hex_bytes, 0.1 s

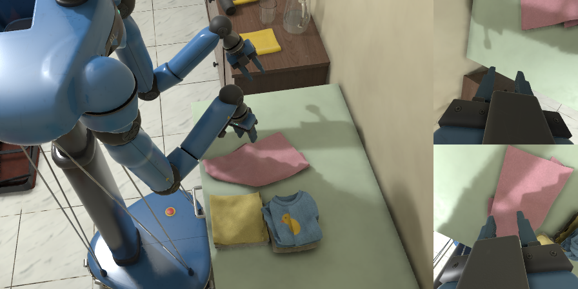R 46 1257 941, 23 97 6, 82 -16 -55, 42. L 83 1163 1144, 52 85 -11, -85 49 -21, 40. Base. Camera 2172, -4 81 58, 100 5 0

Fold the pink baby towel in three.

8AD83D83F8187E18A895B7DC7E97F280080B7FB933800800800
